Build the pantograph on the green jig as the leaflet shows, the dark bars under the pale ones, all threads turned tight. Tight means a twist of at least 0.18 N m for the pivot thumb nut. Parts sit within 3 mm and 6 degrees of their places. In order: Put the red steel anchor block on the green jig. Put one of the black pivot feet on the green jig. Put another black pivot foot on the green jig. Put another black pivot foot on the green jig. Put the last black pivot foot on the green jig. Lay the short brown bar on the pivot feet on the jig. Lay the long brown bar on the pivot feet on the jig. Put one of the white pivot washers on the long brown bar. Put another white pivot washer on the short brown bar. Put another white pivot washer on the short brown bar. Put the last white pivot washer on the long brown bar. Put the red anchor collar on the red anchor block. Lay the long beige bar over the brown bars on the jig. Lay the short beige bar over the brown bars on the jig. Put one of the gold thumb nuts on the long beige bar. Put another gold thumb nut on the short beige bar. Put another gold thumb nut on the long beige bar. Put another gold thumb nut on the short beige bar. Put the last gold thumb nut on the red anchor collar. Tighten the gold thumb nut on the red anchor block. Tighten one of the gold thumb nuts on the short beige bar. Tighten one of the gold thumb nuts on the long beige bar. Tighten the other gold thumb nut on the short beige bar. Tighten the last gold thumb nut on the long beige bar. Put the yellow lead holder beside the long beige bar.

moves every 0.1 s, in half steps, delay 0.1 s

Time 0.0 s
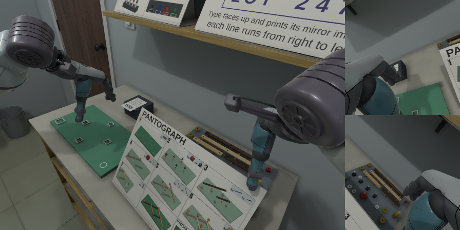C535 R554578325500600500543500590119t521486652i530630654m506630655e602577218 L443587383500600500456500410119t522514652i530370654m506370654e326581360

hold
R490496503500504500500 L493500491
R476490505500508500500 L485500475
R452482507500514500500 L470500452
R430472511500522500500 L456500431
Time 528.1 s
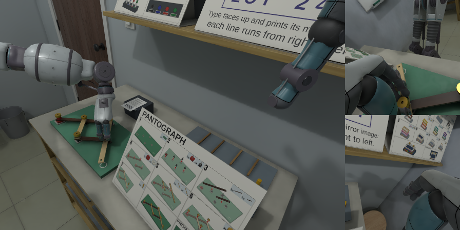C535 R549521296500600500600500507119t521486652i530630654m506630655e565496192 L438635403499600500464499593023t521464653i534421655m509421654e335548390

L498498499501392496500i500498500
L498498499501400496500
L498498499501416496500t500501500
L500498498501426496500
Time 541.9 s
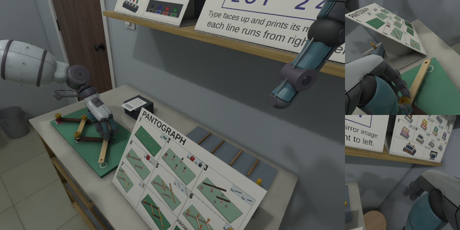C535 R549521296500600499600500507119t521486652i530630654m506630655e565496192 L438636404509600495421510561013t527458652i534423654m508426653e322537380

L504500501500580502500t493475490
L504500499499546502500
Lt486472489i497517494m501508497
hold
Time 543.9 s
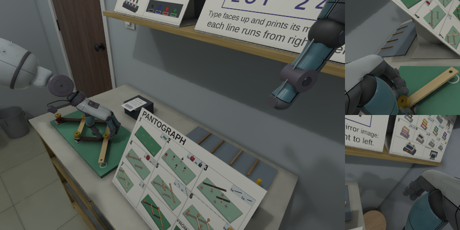C535 R549521296500600499600500507119t521486652i530630654m506630655e565496192 L437636403509600500401509493029t523467653i534417654m509416654e318521373

L498500500502480500500
L500500498500482500500e515468503
L501502494498484500500e490506494
L500498500500482500500e470534484
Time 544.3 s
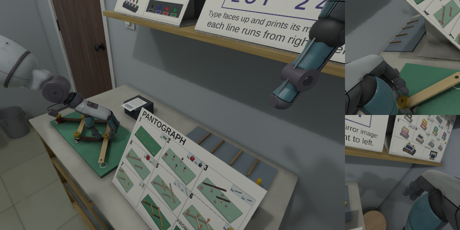C535 R549521296500600499600500507119t521486652i530630654m506630655e565496192 L437636403509600501402509480028t522466653i534417654m509418654e322513374

L497498503502480500500
L499498502502482500500e472532486
L500500500502482500500
L502500500500482500500e484526491
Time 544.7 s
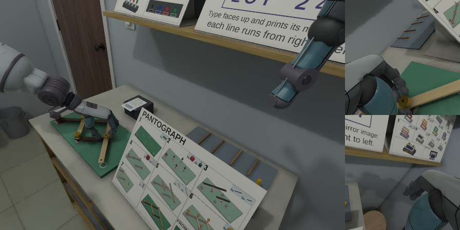C535 R549521296500600500600500507119t521486652i530630654m506630655e565496192 L437636403509600503406509467028t522466653i534417654m509418654e316520371

L502500500500488500500
hold
hold
hold
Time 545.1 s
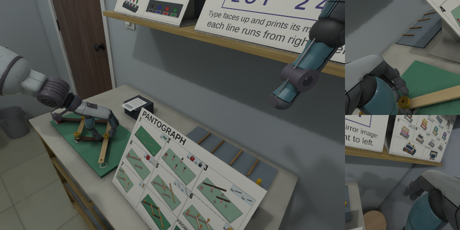C535 R549521296500600500600500507119t521486652i530630654m506630655e565496192 L437636403508600503408509461028t522466653i534417654m509418654e314524370

Lt499497500i500503500m500503500
Lt499493500i500507500m500506500
Lt500490500i500509500m500505500
Lt500496500i500499500m500505500
Lt500501500m500505500
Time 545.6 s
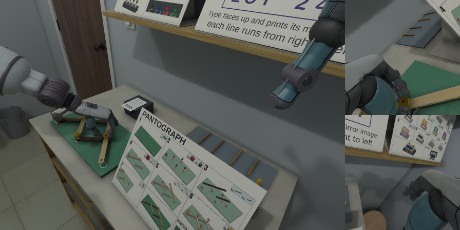C535 R549521296500600500600500507119t521486652i530630654m506630655e565496192 L437636403508600503408509461018t521461654i534421655m509423654e314524370

Lt501493498i499506498m500502499
Lt502482494i498513497m499506496
Lt503472490i498517495m499511494
L500500500t503476492i498514496m499510496
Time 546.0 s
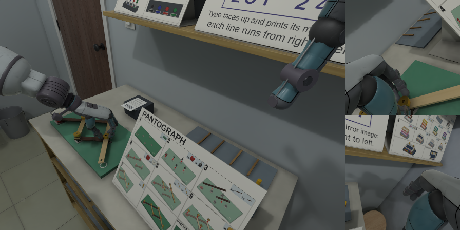C535 R549521296500600500600500507119t521486652i530630654m506630655e565496192 L437636403508600503408509461015t520459653i534422655m509425653e314524370

Lt503478493i498514496
L500500500500504500500t504478493
L500500500500514500500m500508497e512482506
L500500500500520500500t504479493
L500500500500522500500e524468513
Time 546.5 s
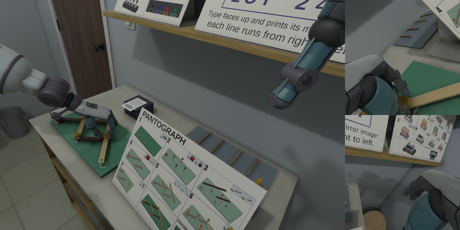C535 R549521296500600499600500507119t521486652i530630654m506630655e565496192 L437636403509600503406509467014t521458653i535422655m508425654e315522370

L500500500500522500500t502481494i497513496m500507497e526468515
L500500502500522500500t502482494e519482512
L500502502500522500500t501482494i498512496m500506497
L500500502500522500500i498513496e492526500
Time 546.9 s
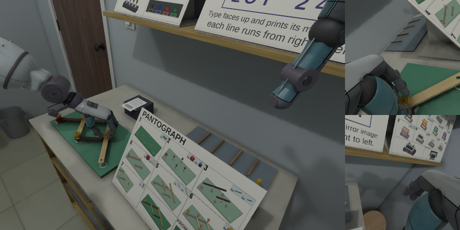C535 R549521296500600499600500507119t521486652i530630654m506630655e565496192 L437636403509600502402509481014t523458653i534422655m508426653e319516373

L500500500500526500500t499478492i497515495m500507497
L500500500500536500500t499475491i497517495m500508497e488550503
L502500500500546500500t498475491
L502500500498550500500m500507497
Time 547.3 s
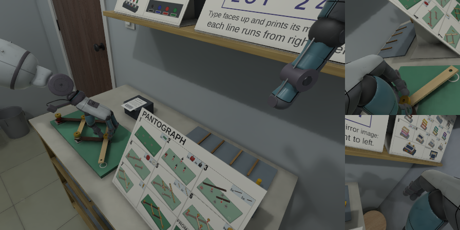C535 R549521296500600500600500507119t521486652i530630654m506630655e565496192 L437636404509600500400509502013t526458653i534421655m508427653e317523373

L504500499498562500500t495476491i497518494m500506497
L504502499500578500500t493478492m500504498
L505500497500590500500
L505500497499592502500t492479492i497518494m501502499
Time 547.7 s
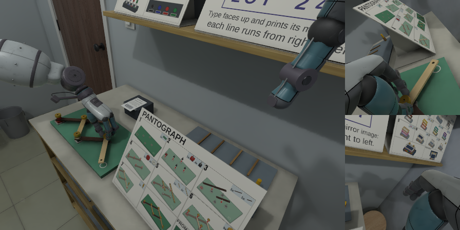C535 R549521296500600500600500507119t521486652i530630654m506630655e565496192 L438636404509600497412510547012t528458653i534420656m508429652e319535377

L503502497499572502500t491479492
Lt490479493i498517495m501501500
L499502494500512502500t486479492m501499500
Lt484480492
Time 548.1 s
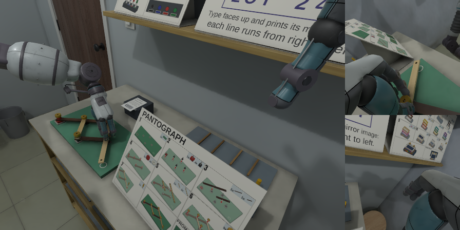C535 R549521297500600499600500507119t521486652i530630654m506630655e565496192 L438636404506600493436509577012t531458653i535421656m508431652e328543386

Lt487482493i497515495m501497501
Lt493491498i498507498m501499501
Lt500500501i499500500m500500501
Lt500501500i500499500m500499500
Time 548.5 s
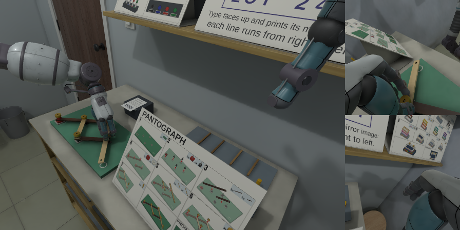C535 R549521296500600499600500507119t521486652i530630654m506630655e565496192 L439636404506600493437509577012t531459653i534420656m508431652e329544386

hold
Lt499500499i501499500m500498500
Lt499500500i500498500m500497501
Lt498504500i500495500m500492501
Lt494508499i499495499m501485502
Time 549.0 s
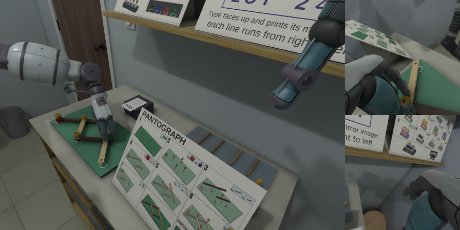C535 R549521296500600499600500507119t521486652i530630654m506630655e565496192 L439636404507600493438510578016t532461654i535419656m507430651e329544386

Lt491508499i499497499m502484502
L498500500t493504500i499500499m502491502
Lm501499501
Lt498499500
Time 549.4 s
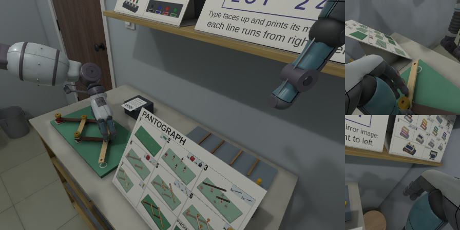C535 R549521296500600500600500507119t521486652i530630654m506630655e565496192 L438636404506600493438509578035t524469653i534415655m509414654e329544386

Lt498499500
Lt497498500
hold
Lt497498500
Lt496498499
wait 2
L502490501
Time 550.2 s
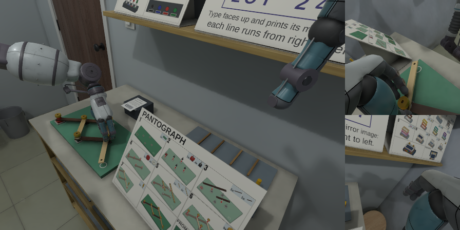C535 R549521296500600500600500507119t521486652i530630654m506630655e565496192 L438636404506600493437509577033t522469653i533415654m509415654e329544386

L502472501
L512462506500498500500t496498499
L524466513500494500500t501500500
L549478528500486500500
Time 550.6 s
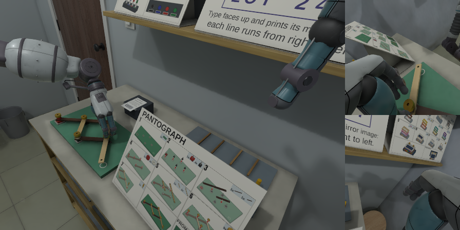C535 R549521296500600500600500507119t521486652i530630654m506630655e565496192 L439630404506600493437509577031t519467653i533415654m509415654e328543385

L578490546500478500500t502501501
L605498554500470500500
L619504553502464501500
L627504543502458501500
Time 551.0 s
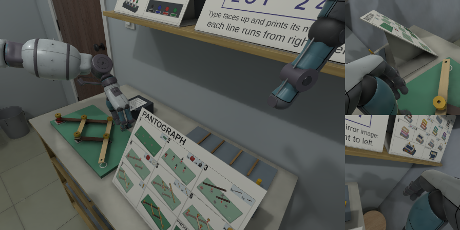C535 R549521296500600499600500507119t521486652i530630654m506630655e565496192 L456628414506600494424509565032t521468653i533415654m509415654e336549391

L631500533504454499500
L632494521504452499500e564530528
L632488511504448499500
L631480497504446499500
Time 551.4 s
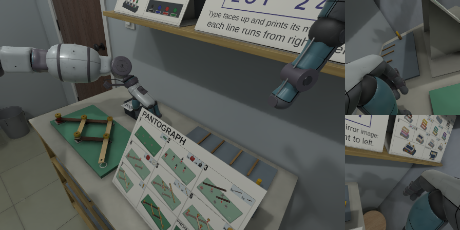C535 R549521296500600499600500507119t521486652i530630654m506630655e565496192 L483628420506600496408507538032t521468653i533415654m509415654e351558398

L624476484504446499500
L617470475504448499500
L611468466504448499500
L609466458502448500500
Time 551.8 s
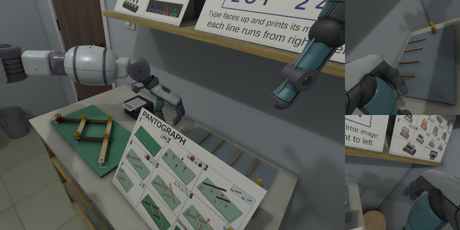C535 R549521296500600499600500507119t521486652i530630654m506630655e565496192 L508623417505600499400505501032t521468653i533415654m509415654e365562403

L611464448502444500500e602530515
L615464439502442501500
L616466432504438501500
L612466427504438501500
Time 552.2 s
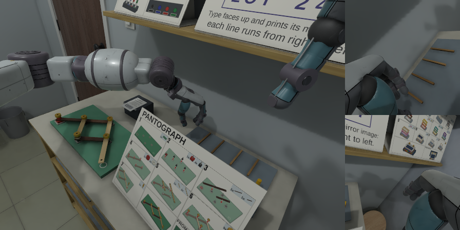C535 R549521296500600499600500507119t521486652i530630654m506630655e565496192 L530616406504600500407503462032t521468653i533415654m509415654e385568406

L609472419502438501500e662522489
L605474414502438501500e674514478
L602482409502436501500e681508464
L599492403502436501500e682498452
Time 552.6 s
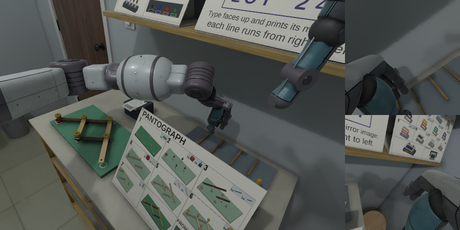C535 R549521296500600499600500507119t521486652i530630654m506630655e565496192 L552610390503600501433502426032t521468653i533415654m509415654e418572404

L594502400500436502500e676498437
L587512398501438504500e672510419
L580528393501438504500e662508409
L574542393500440502500e647482409
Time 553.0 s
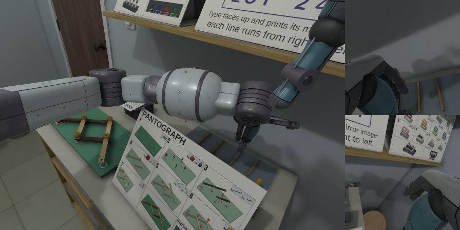C535 R549521296500600499600500507119t521486652i530630654m506630655e565496192 L571612370501600500471500404032t521468653i533415654m509415654e453574392

L563554401502446501500e626462413
L550556415502454501500e603458421
L532550435500466502500e570470441
L519534459500478500500e544480461
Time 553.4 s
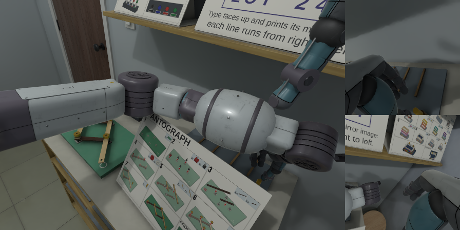C535 R549521296500600499600500507119t521486652i530630654m506630655e565496192 L583623350500600500508500400032t521468653i533415654m509415654e479569375

L507516484500490500500e520490481
L501506496e505496495
hold
hold
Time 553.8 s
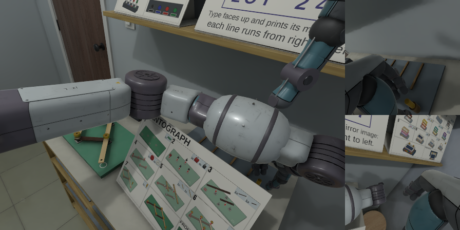C535 R549521296500600499600500507119t521486652i530630654m506630655e565496192 L584626347500600500515500401032t521468653i533415654m509415654e485566369

L500498500500508500500t500497500i500501500m500502500e494480510
L500500502500518500500t500498500i500499500m500501500e490464517
L497498505500534500500t501493498i500502499m500503499
L495498505498546500500t500499500i500501500m500501500e464476539
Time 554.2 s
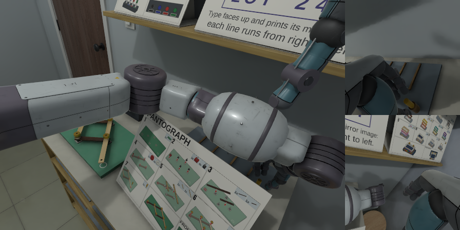C535 R549521296500600500600500507119t521486652i530630654m506630655e565496192 L585626347500600500506500400029t521466653i533415654m509417654e485562371

L495498505498556500500i500499500m500499500
L496498507500560498500t500495499i500501500m500502500
L495500505500562498500t501487497i499505499m500506498
L495498505498562499500t501486496i499507499m499507498
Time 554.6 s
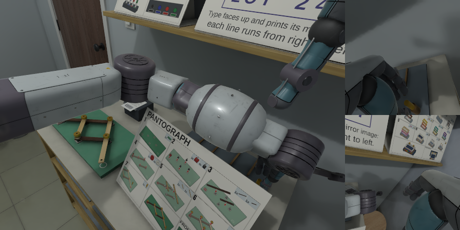C535 R549521296500600500600500507119t521486652i530630654m506630655e565496192 L583626348500600501467500406023t522461652i533417654m509419654e477558379

L495498505498562499500t500507501i500500501m500499501
L495500505498562499500i501498501m500496502
L495500505498564499500i501498501
L496500507498564499500e445496535
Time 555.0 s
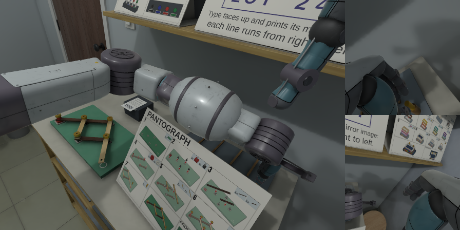C535 R549521296500600500600500507119t521486652i530630654m506630655e565496192 L583626349500600500429500429024t522463652i533419654m509419654e465558387

L496498507500562498500
L496498507498562499500
L495500505498562499500e454496525
L496502507498562499500
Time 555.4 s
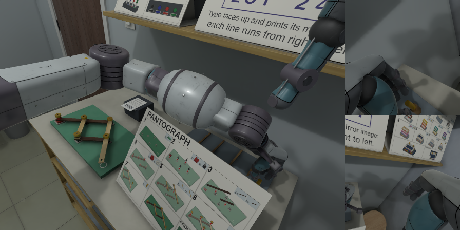C535 R549521296500600500600500507119t521486652i530630654m506630655e565496192 L582626350500600501406500467026t522465653i534419655m509419654e455557394

L496500507498562500500
L496500507498562500500
L497500505498560499500
L497502507498554499500e494508501
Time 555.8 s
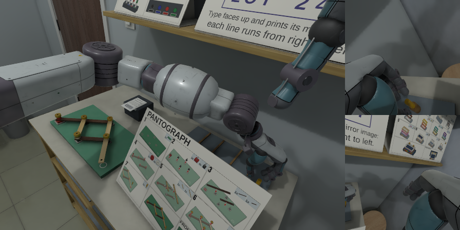C535 R549521296500600500600500507119t521486652i530630654m506630655e565496192 L581626351500600501401500510026t522465653i534419655m509419654e450556397

L499502506498540500500
L501498504498528500500
L498502500498514500500
hold
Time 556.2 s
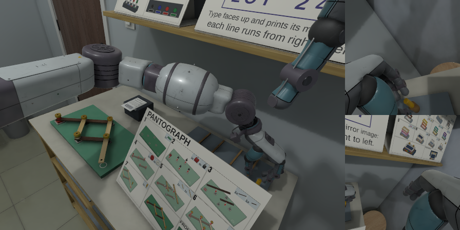C535 R549521296500600500600500507119t521486652i530630654m506630655e565496192 L580626352501600501407500536026t522465653i534419655m509419654e449558397

hold
L509510496
L517520494
L519528492
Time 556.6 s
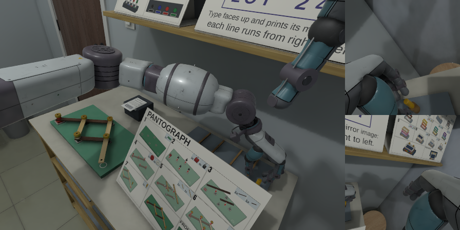C535 R549521296500600500600500507119t521486652i530630654m506630655e565496192 L581627351501600500407501536026t522465653i534419655m509419654e449558396

L515528494
L509526496e509506496
L502524500
L500518500
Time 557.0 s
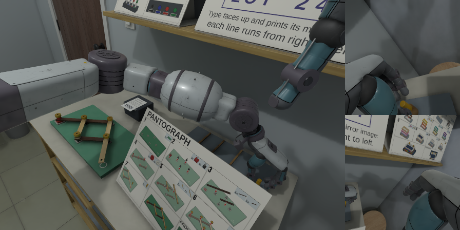C535 R549521296500600499600500507119t521486652i530630654m506630655e565496192 L584633350500600500407500536026t522465653i534419655m509419654e453561395

L500508500
L500504500
hold
hold
